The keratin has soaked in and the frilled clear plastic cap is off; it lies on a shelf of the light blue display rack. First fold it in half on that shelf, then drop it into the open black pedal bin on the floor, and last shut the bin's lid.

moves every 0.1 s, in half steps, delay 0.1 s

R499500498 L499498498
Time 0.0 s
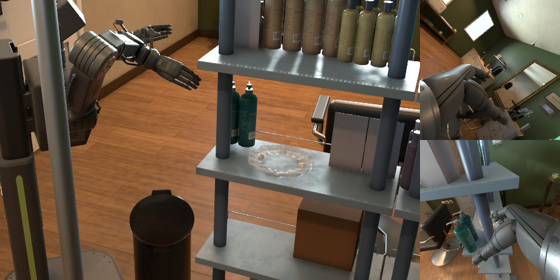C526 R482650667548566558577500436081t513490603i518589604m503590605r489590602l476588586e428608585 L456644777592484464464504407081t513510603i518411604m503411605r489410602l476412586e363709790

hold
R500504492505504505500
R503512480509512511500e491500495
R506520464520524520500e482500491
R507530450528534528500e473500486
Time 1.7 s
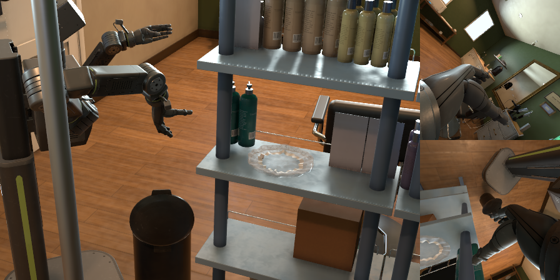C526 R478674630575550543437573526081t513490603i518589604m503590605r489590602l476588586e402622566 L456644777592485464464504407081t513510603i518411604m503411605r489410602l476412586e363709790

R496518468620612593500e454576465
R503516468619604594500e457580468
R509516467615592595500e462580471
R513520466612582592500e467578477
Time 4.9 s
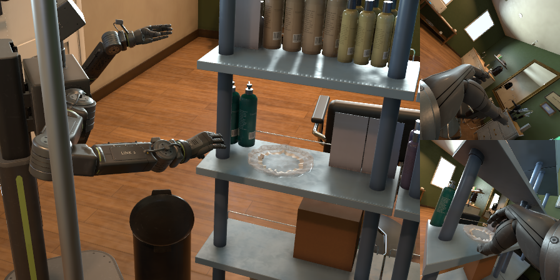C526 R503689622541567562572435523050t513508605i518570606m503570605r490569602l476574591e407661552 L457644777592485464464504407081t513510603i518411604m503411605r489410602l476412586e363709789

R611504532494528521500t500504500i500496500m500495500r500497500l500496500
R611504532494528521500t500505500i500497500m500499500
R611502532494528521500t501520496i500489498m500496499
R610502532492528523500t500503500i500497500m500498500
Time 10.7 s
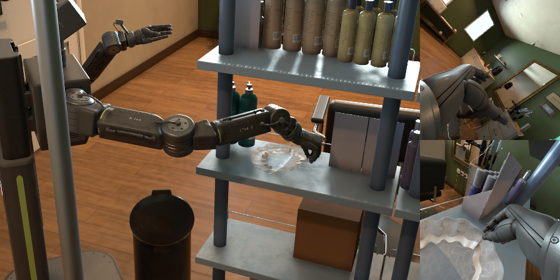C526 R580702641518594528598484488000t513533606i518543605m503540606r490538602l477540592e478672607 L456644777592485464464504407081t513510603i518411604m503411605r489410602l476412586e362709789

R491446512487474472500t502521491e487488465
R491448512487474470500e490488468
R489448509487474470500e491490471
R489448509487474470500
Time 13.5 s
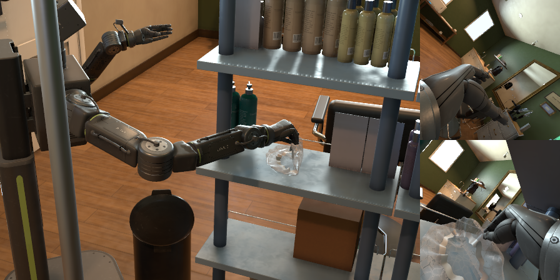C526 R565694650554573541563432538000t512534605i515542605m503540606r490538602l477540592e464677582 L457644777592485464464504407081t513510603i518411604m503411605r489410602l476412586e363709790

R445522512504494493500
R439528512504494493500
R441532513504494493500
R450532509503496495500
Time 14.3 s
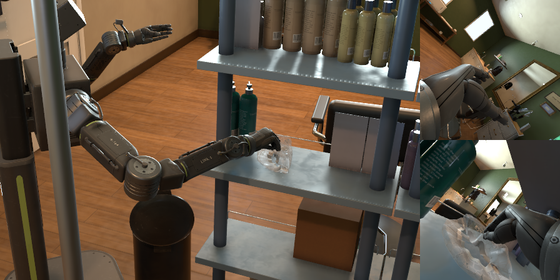C526 R551702653556569546557427538000t512534605i515542605m503540606r490538602l477540592e456689576 L457644777592485464464504407081t513510603i518411604m503411605r489410602l476412586e363709790

hold
R479502509
R458508516
R442514522
R440518521502500501500
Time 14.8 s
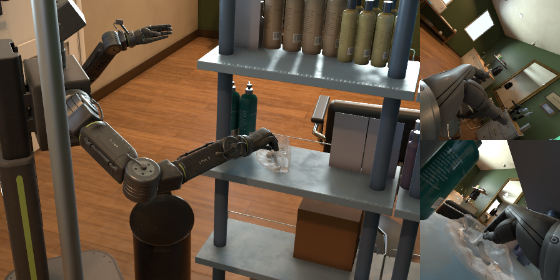C526 R549703654556569546557428539000t512534605i515542605m503540606r490538602l477540592e454691576 L457644777592485464464504407081t513510603i518411604m503411605r489410602l476412586e363709790

R447520521501500502500
R454524519501498504500
R460524516501498504500
R465524513503498505500
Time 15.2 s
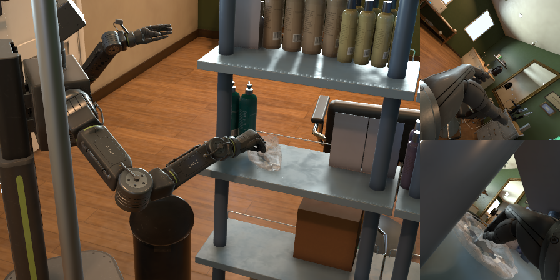C526 R539706658555569546558428538000t512534605i515542605m503540606r490538602l477540592e450698575 L456644777592485464464504407081t513510603i518411604m503411605r489410602l476412586e363709790

R477518510
hold
hold
hold
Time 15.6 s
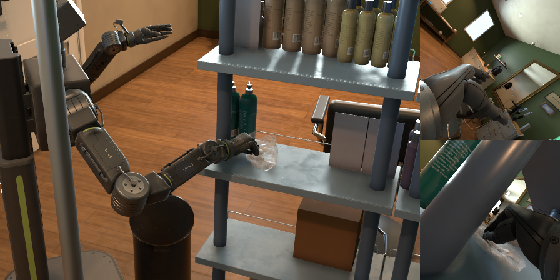C526 R535710660553570548559429538000t512534605i515542605m503540606r490538602l477540592e447701575 L456644777592485464464504407081t513510603i518411604m503411605r489410602l476412586e363709790

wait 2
R491498502501498502500
R486498507502496507500
R483500510502494509500
R483500510502492507500
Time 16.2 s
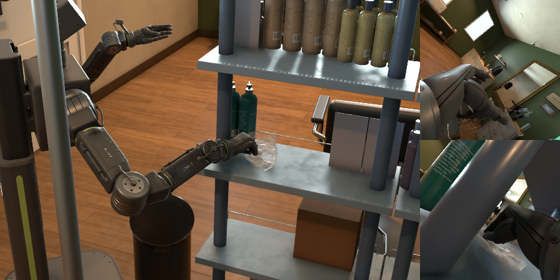C526 R534710660551571549560430538000t512534605i515542605m503540606r490538602l477540592e447700575 L457644777592485464464504407081t513510603i518411604m503411605r489410602l476412586e363709790

R488500507503494505500
hold
hold
hold
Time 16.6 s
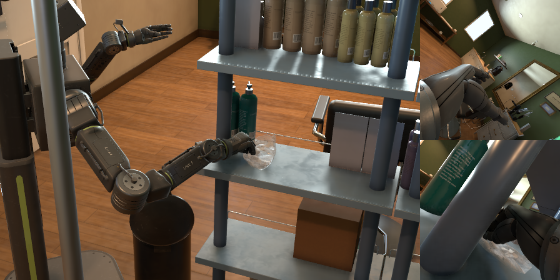C526 R532710662548571551561431539000t512534605i515542605m503540606r490538602l477540592e448698574 L456644777592485464464504407081t513510603i518411604m503411605r489410602l476412586e363709790

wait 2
Rt503517493i502491496m501496497r499502500l499502501
Rt502500499i502504501m500510501r499511502l496513503
R498498499t501478501i502522502m500527501r497531501l499527502
Rt500469500i501530500m500535500r500534500l501529499
Rt500472500i501523499m500524498r501523498l503522497
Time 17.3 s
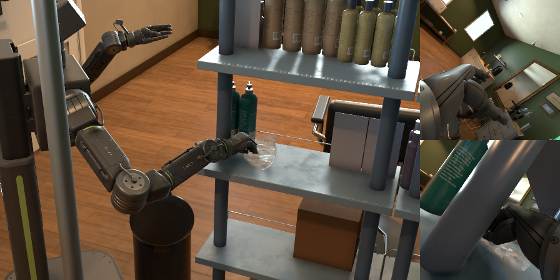C526 R532710662548571551561431539008t513530605i517550607m503551607r488552604l473553595e448698574 L456644777592485464464504407081t513510603i518411604m503411605r489410602l476412586e363709790

Rt500483499i500514498r502511498
Rt499484499l501507498
Rt499484498l501504499
Rt499482498m500501500
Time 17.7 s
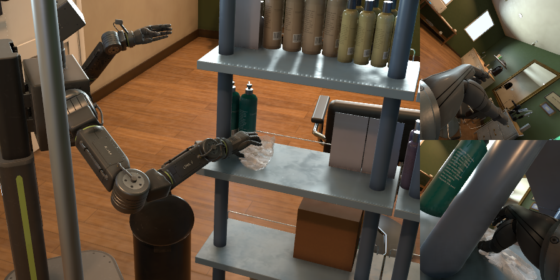C526 R532709662548571551561431539050t513513605i518575606m503575605r489576602l476575592e448698574 L456644777592484464464504407081t513510603i518411604m503411605r489410602l476412586e363709790

Rt499481498
Rt499480498
Rt498480498
Rt498480498
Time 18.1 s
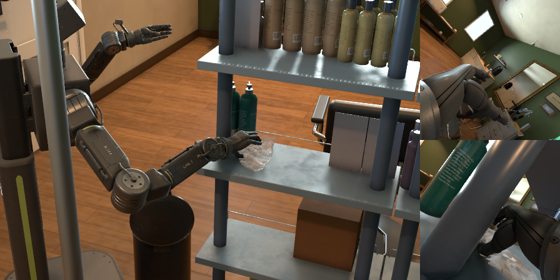C526 R532709662548571551561431539054t514509604i517575605m503576605r489576602l477576591e448697573 L456644777592484464464504407081t513510603i518411604m503411605r489410602l476412586e363709790

Rt498479497
R501502498t498478497
R501490498t498477496
R503474495499500502500t498477496
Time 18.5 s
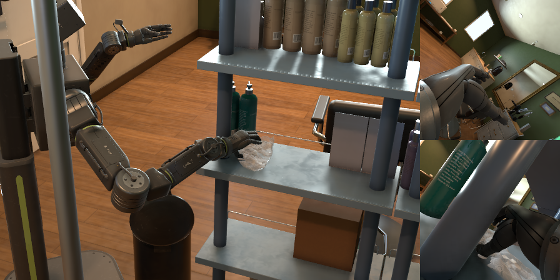C526 R532708661548571551561431539057t513506605i517575605m503576605r489576602l477576591e448697573 L456644778592484464464504407081t513510603i518411604m503411605r489410602l476412586e363709790

R505462491501502504500t498481495
R510454484501506513500t499489496
R516454473500512525500t500506501
R524458463497516534500t501514504
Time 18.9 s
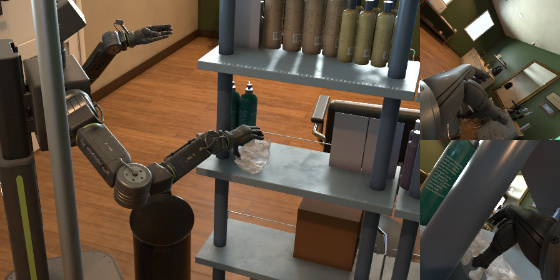C526 R533702660545574550565434538076t512487600i517575605m503576605r489576602l477576591e450693572 L457644777592485464464504407081t513510603i518411604m503411605r489410602l476412586e363709790

R528466458497518541500t501514504
R528470456497518543500t501509502
R528474458499518543500
R528474458499518543500
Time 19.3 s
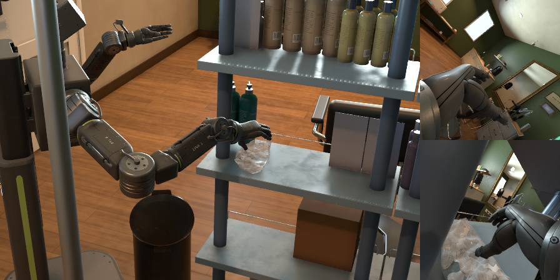C526 R538697653531584545582452531061t513502605i517575605m503576605r489576602l477576591e453684572 L457644777592485464464504407081t513510603i518411604m503411605r489410602l476412586e363709790

R527474460497518543500
R522478465497516534500
R512486478498510522500
hold
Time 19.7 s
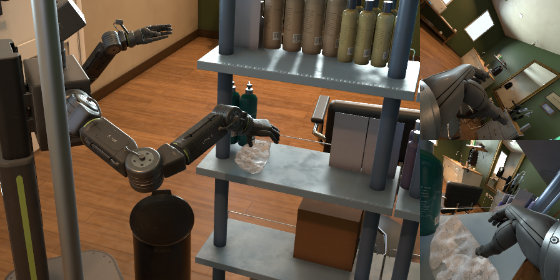C526 R542693646515590542594473523060t513503605i517575605m503576605r489576602l477576591e458682575 L457644777592485464464504407081t513510603i518411604m503411605r489410602l476412586e363709790

R499496498
hold
hold
R489514489496502507500t500494500i500506500m500506500r500506500l499506497
R479530478493506517500t500491500i500509500m500509500r500509500l500507497
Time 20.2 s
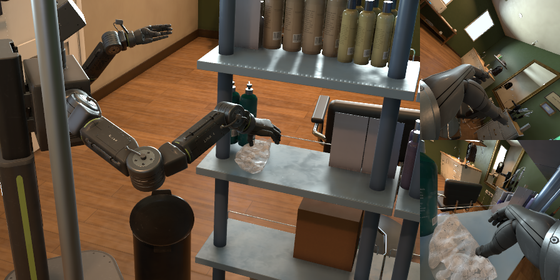C526 R542693645513590542595476522060t513503605i517575605m503576605r489576602l477576591e459682576 L456644777592485464464504407081t513510603i518411604m503411605r489410602l476412586e363709790

R472544467492510523500
R468550466489510524500l499505498
R474550472492508521500
R480550480494506515500
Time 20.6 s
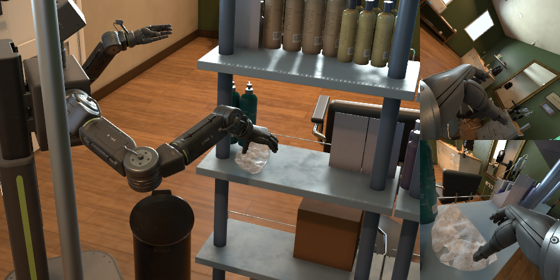C526 R538699641505593537598487518078t513494605i517584605m503584605r489585602l477582589e456681574 L457644777592485464464504407081t513510603i518411604m503411605r489410602l476412586e363709790

R491544489
R493540494
R496536499
R498534499
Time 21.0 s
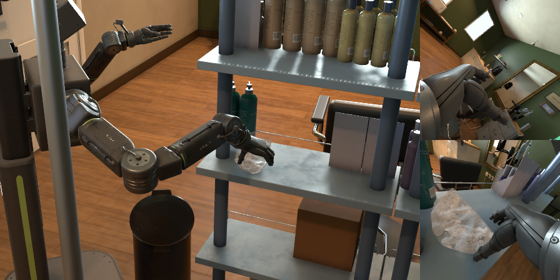C526 R536708638500594535599494516078t513494605i517585605m503585605r489585602l476584588e455682572 L457644777592485464464504407081t513510603i518411604m503411605r489410602l476412586e363709790

R498522501
hold
R498502499
hold
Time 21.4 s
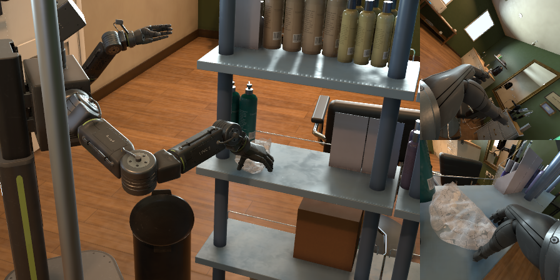C526 R536712638500594535599494516078t513494605i517585605m503585605r489585602l476584588e454683572 L457644777592485464464504407081t513510603i518411604m503411605r489410602l476412586e363709790

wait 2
Rt500504500i500495500m500495500r500495500l501496502
hold
Rt500504500i500496500m500495500r500496500l500496502
Rt500503500i500496500m500495500r500495500l500496502
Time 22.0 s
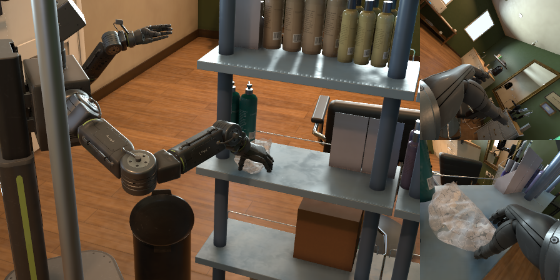C526 R536712638500594535599494516070t513498605i517580606m503580605r489581602l477581590e454683572 L457644777592485464464504407081t513510603i518411604m503411605r489410602l476412586e363709790

Rt500504500i500496500m500495500l500496502
Ri500496500m500495500r500495500l500496501
Rt500503500i500496500m500495500r500495500l500495501
Rt500503500i500496500m500495500r500495500l500495500
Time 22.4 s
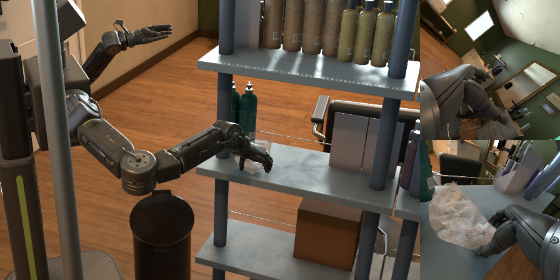C526 R536712638500594535599494516060t513502605i517575606m503574605r489575602l477574592e454683572 L457644777592485464464504407081t513510603i518411604m503411605r489410602l476412586e363709790

Rt500503500i500496500m500495500r500495500l500498499
Rt500503500i500496500m500495500r500495500
Rt500503500i500496500m500495500r500495500
Rt500503500i500496500m500495500r500495500l499498499
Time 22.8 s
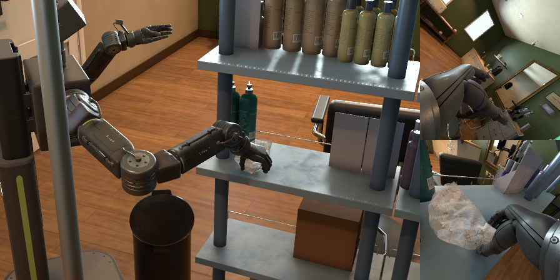C526 R536712638500594535599494516051t513505605i517570606m503568605r490569602l478570592e454683572 L457644777592485464464504407081t513510603i518411604m503411605r489410602l476412586e363709790

Rt500503500i500496500m500495500r500495500l499495500
Rt500504500i500495500m500495500r500495500l500494500
Rt500504500i500495500m500495500r500495500l500494500
Rt500504500i500494500m500495500r500495500l500494500
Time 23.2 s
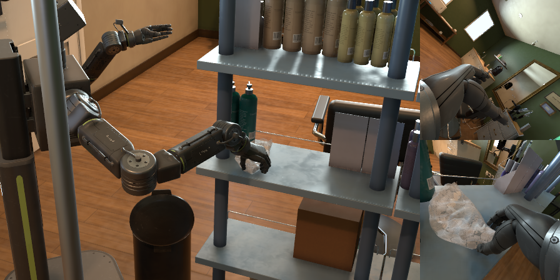C526 R536712638500594535599494516042t513509605i517564606m503562605r490562602l477564592e454683572 L457644777592485464464504407081t513510603i518411604m503411605r489410602l476412586e363709790

Rt500505500i500494500m500494500r500495500l500495500
Rt500505500i500494500m500494500r500495500l500495500
Rt500505500i500494500m500494500r500495500l500495500
Rt500506500i500494500m500494500r500495500l500495500
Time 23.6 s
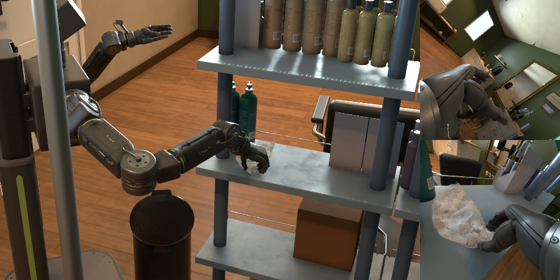C526 R536712638500594535599494516029t513514605i517557606m503555606r490556602l477558592e454683572 L457644777592485464464504407081t513510603i518411604m503411605r489410602l476412586e363709790

Rt500506500i500494500m500494500r500495500l500495500
Rt500507500i500494500m500494500r500495500l500495500
Rt500507499i500493499m500494499r500495500l500495500
Rt500507499i500493499m500493499r500495500l500495500
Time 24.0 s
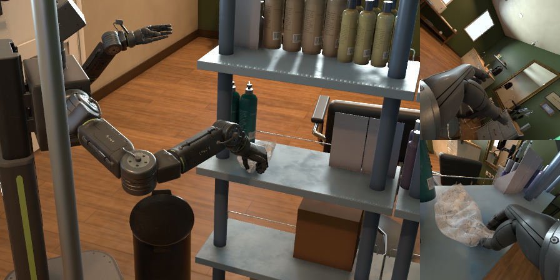C526 R536712638500594535599494516016t513521605i517550606m503548606r490550602l477551592e454683572 L456644777592485464464504407081t513510603i518411604m503411605r489410602l476412586e363709790

Rt500507500i500494500m500494500r500494500l500495500
Ri500495500m500495500r500494500l500495500
Rt499506500i500494499m500494500r500494500l500495500
Rt499507499i500494498r500494500l500495500
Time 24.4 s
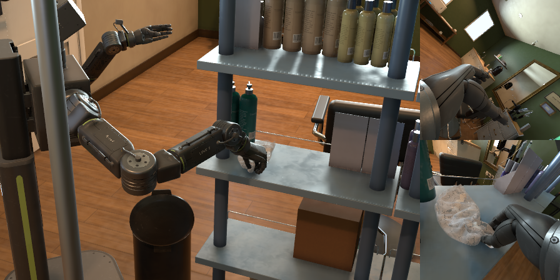C526 R536712638500594535599494516004t513527605i517544606m503542606r490543602l477545592e454683572 L456644777592485464464504407081t513510603i518411604m503411605r489410602l476412586e363709790

Rt500508499m500497499l500496500
Rt500508500
Rt501512496i500496498m501496497
Rt502521492i499490496m501493496
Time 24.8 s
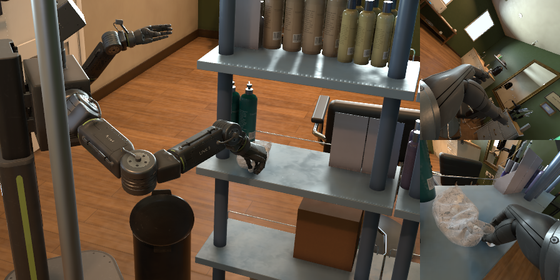C526 R536712638500594535599494516000t512529606i518542605m503540606r490538602l476540592e454683572 L456644777592485464464504407081t513510603i518411604m503411605r489410602l476412586e363709790

Rt503528487i498485493m501491495
hold
hold
hold
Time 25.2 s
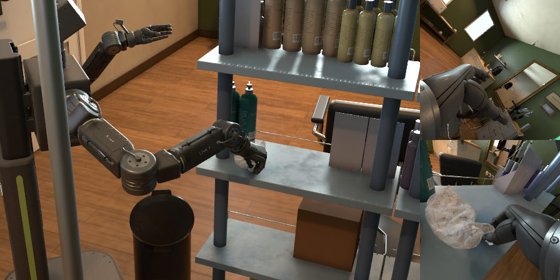C526 R536712638500594535599494516000t513531605i518542605m506540607r490538602l476540592e454683572 L456644777592485464464504407081t513510603i518411604m503411605r489410602l476412586e363709790

hold
hold
hold
hold
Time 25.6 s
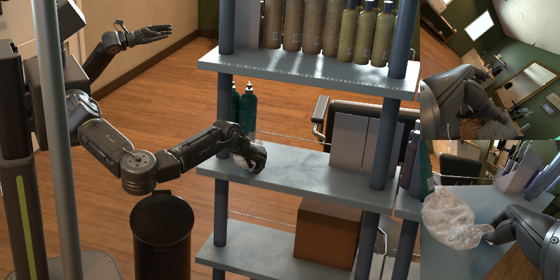C526 R536712638500594535599494516000t513531605i518542605m506540607r490538602l476540592e454683572 L456644777592485464464504407081t513510603i518411604m503411605r489410602l476412586e363709790

hold
R498498501
hold
hold
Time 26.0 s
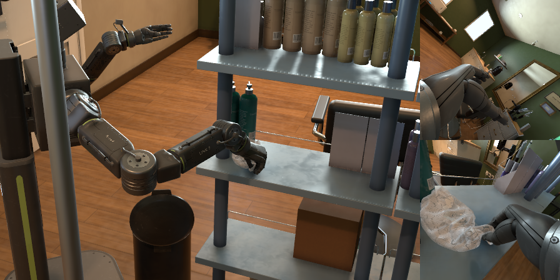C526 R536712638500594535599494516000t513531605i518542605m506540607r490538602l476540592e454683572 L456644777592485464464504407081t513510603i518411604m503411605r489410602l476412586e363709790

hold
Rt501520492i498489495m498493496
Rt500514495i498492497m498494497
hold
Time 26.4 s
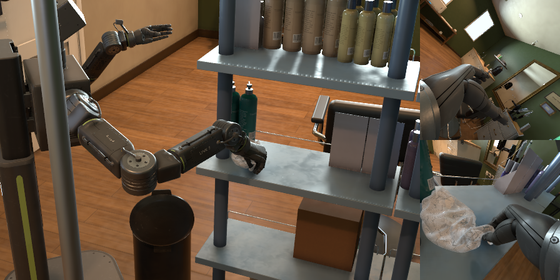C526 R536712638500594535599494516000t513531605i518542605m504540606r490538602l476540592e454683572 L457644777592485464464504407081t513510603i518411604m503411605r489410602l476412586e363709790

hold
hold
hold
hold
R498498499
hold
hold
hold
hold
R498498499
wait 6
R498488499
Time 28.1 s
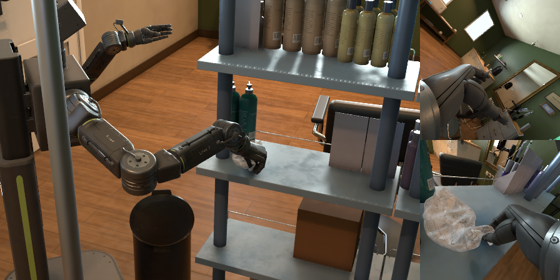C526 R536712638500594535599494516000t512531605i517542605m503540606r490538602l476540592e454683572 L457644777592485464464504407081t513510603i518411604m503411605r489410602l476412586e363709790

R498472499
R497452497
R493438494500500494500e500476494
R489426487500500485500
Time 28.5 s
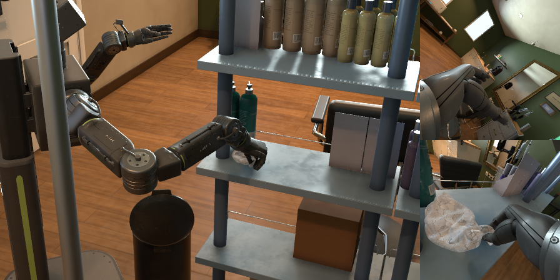C526 R536707638500594535599494515000t512531605i517542605m503540606r490538602l476540592e455682572 L457644777592485464464504407081t513510603i518411604m503411605r489410602l476412586e363709790

R483420479501500473500
R477416471503500466500
R474416466502500461500
R473422468504500462500t502515494i500491496
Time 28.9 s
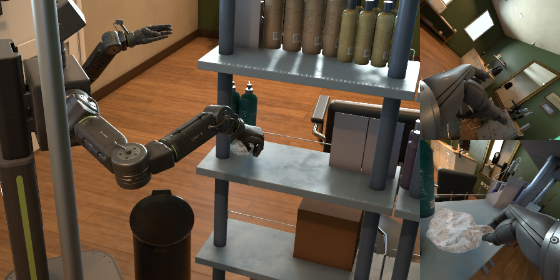C526 R534694634515592535597479515000t512531605i517542605m503540606r490538602l476540592e450675567 L457644777592485464464504407081t513510603i518411604m503411605r489410602l476412586e363709790

R477430471503500466500t502514495i500492497
R482448481503500474500
R489470489
hold
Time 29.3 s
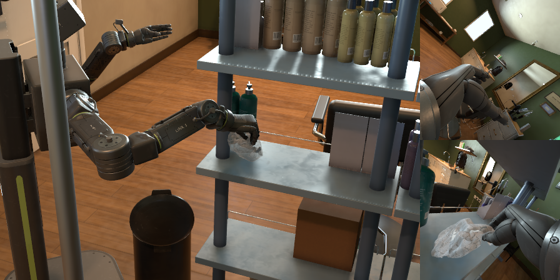C526 R531682630532587536591461515000t513530605i517541605m503539606r490538602l476540592e440665561 L456644777592485464464504407081t513510603i518411604m503411605r489410602l476412586e363709790

R498496499501500498500
hold
hold
hold
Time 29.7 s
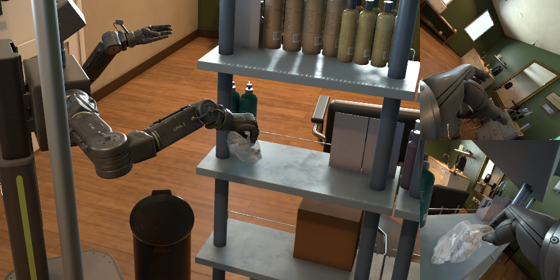C526 R531682629533587537590459514000t513530605i517541605m503539606r490538602l476540592e439664560 L457644777592485464464504407081t513510603i518411604m503411605r489410602l476412586e363709790

hold
R498500499
hold
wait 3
R493474479499504504500
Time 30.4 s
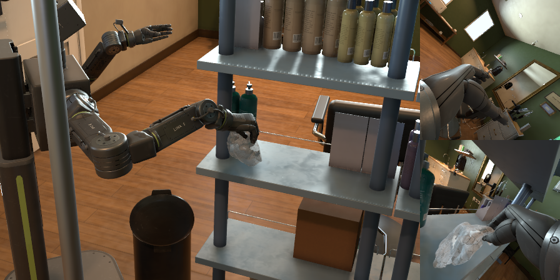C526 R531682629533587537590459514000t513530605i517541605m503539606r490538602l476540592e439664560 L457644777592485464464504407081t513510603i518411604m503411605r489410602l476412586e363709790

R488450460500506508500
R475428433500508516500
R459420423498506522500
R432426428495498528500
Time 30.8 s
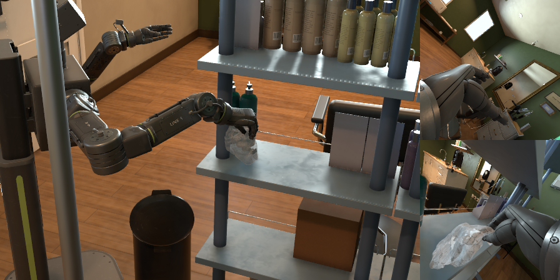C526 R529674622529589535593465511000t513530605i517541605m503539606r490538602l476540592e436660559 L457644777592485464464504407081t513510603i518411604m503411605r489410602l476412586e363709790

R409438446492490529500t501517494i499491496
R392464479490482530500t502519493i499490496m500494497e443466487
R383486510490476528500t502521492i499488495m501493496
R385512541491472527500t503523490i499487494
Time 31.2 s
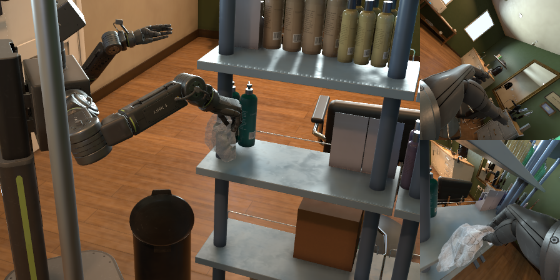C526 R513665614513594532597481517000t512531605i517542605m503539606r490538602l476540592e426652556 L456644777592485464464504407081t513510603i518411604m503411605r489410602l476412586e363709790

R392526564492470523500t503526489i499486494m501492496
R403540582494470521500t503527488i499485493m499491495
R413548592495470517500
R423556599498470514500
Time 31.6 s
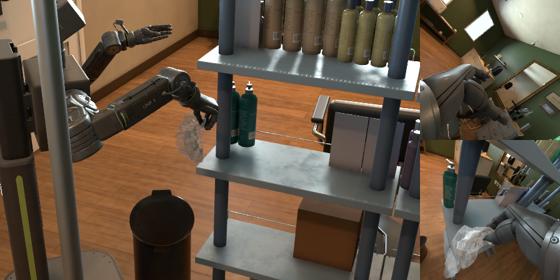C526 R495670624495596529594494534000t513531605i517542605m503539606r490538602l476540592e421650555 L456644777592485464464504407081t513510603i518411604m503411605r489410602l476412586e363709790

R431562603501472513500
R438566606502474509500m502493496
R444570607504474507500
R450572607505476505500
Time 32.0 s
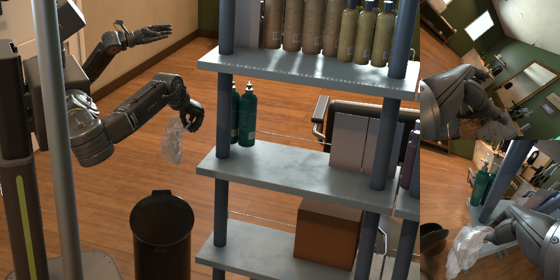C526 R484680642485595526587501549000t513532605i517542605m503539606r490538602l476540592e428654557 L456644777592485464464504407081t513510603i518411604m503411605r489410602l476412586e363709790

R453574605507476504500
R459576605508480502500
R463578606508480500500
R467580607507482498500e585608570
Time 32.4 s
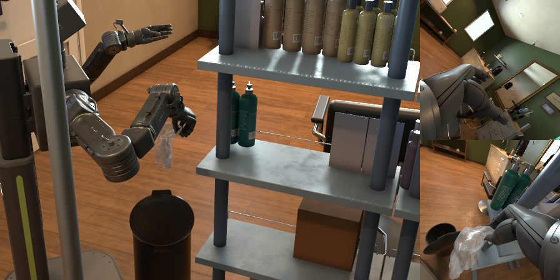C526 R476693660479594527580501560000t513532605i518542605m504539606r490538602l476540592e443667562 L457644777592485464464504407081t513510603i518411604m503411605r489410602l476412586e363709790

R471580606507484496500e573606582
R476582605506486493500
R480584604504488493500
R481586602503492490500
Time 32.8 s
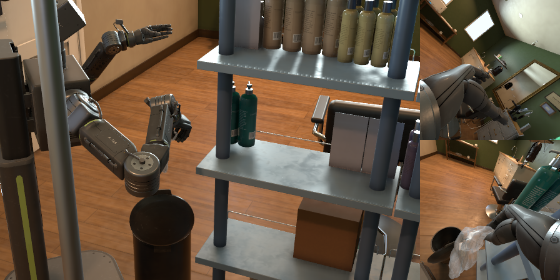C526 R472707678478593528574497567000t513532605i518542605m504539606r490538602l476540592e456685575 L457644777592485464464504407081t513510603i518411604m503411605r489410602l476412586e363709790

R481588601501494488500
R482592599499494487500
R482594597498496485500
R483598593496498482500
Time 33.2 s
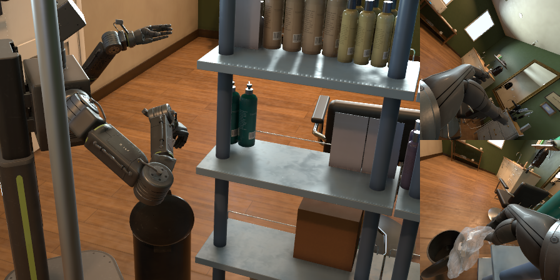C526 R469722695482594528570492571000t513532605i518542605m504539606r490538602l476540592e461702591 L456644777592485464464504407081t513510603i518411604m503411605r489410602l476412586e363709790

R482602588495498480500
R479606584491498479500
R479610579489500478500e477560585
R480614573488502476500
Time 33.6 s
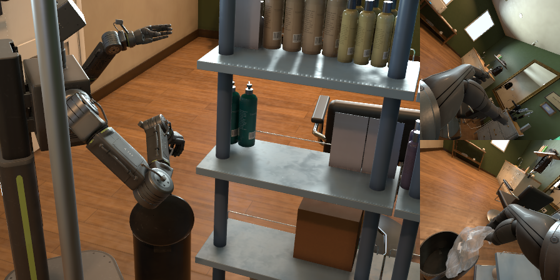C526 R466740711492597524568488572000t513532605i518542605m504539606r490538602l476540592e460716607 L456644778592485464464504407081t513510603i518411604m503411605r489410602l476412586e363709790

R479616569486502474500
R478618565485502473500
R477620562485502471500
R478624558483502471500e451540580
